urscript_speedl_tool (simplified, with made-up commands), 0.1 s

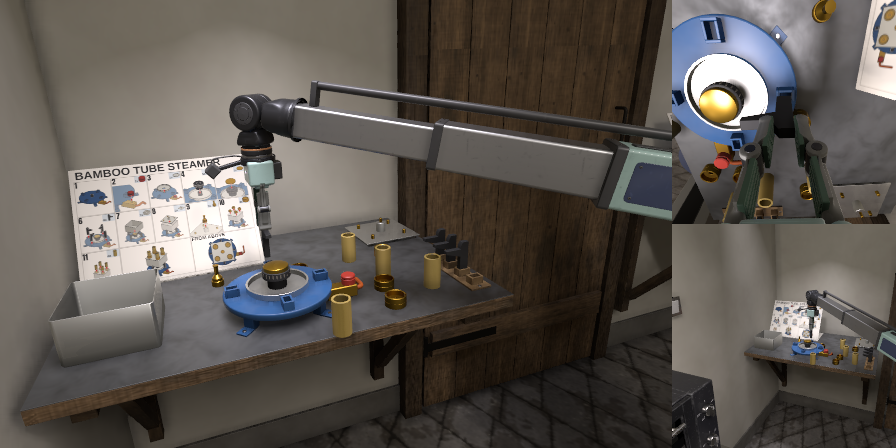R -170 272 877, -1 100 2, -34 -2 94, 20. Base. Camera 430, -2 31 95, 100 5 0

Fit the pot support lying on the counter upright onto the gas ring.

speedl(in_tool([-0.007, 0.000, 0.012, 0.00, 0.00, 0.00]), a=5)
rq_move(254)
set_base([0.000, 0.000, 0.00])
